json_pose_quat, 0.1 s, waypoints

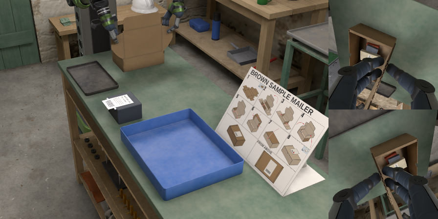R 613 -150 1036, -15 37 -92, -95 22 24, 2, tips 0 -12 146, 12 7 147, -12 8 148. L 617 133 1036, -16 -36 -92, 95 20 -24, 4, tips 0 13 146, 12 -7 147, -12 -8 147. Base. Camera 2447 -839 1878, -75 39 -54, 46 89 0
{"right": {"position": [0.613, -0.150, 1.036], "rotation": [0.053, -0.593, 0.780, 0.194], "gripper": 0.002, "thumb": [0.000, -0.012, 0.146], "index": [0.012, 0.007, 0.147], "middle": [-0.012, 0.008, 0.148]}, "left": {"position": [0.617, 0.133, 1.036], "rotation": [0.050, 0.603, 0.771, -0.196], "gripper": 0.004, "thumb": [0.000, 0.013, 0.146], "index": [0.012, -0.007, 0.147], "middle": [-0.012, -0.008, 0.147]}, "base": [0.000, 0.000, 0.000]}

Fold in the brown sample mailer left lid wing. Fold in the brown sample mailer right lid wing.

{"right": {"position": [0.607, -0.147, 1.035], "rotation": [0.070, -0.521, 0.830, 0.189], "gripper": 0.000, "thumb": [0.000, -0.007, 0.144], "index": [0.012, 0.005, 0.145], "middle": [-0.012, 0.004, 0.145]}, "left": {"position": [0.610, 0.130, 1.036], "rotation": [0.066, 0.535, 0.820, -0.191], "gripper": 0.000, "thumb": [0.000, 0.009, 0.144], "index": [0.012, -0.004, 0.146], "middle": [-0.012, -0.005, 0.146]}, "base": [-0.001, 0.000, 0.000]}
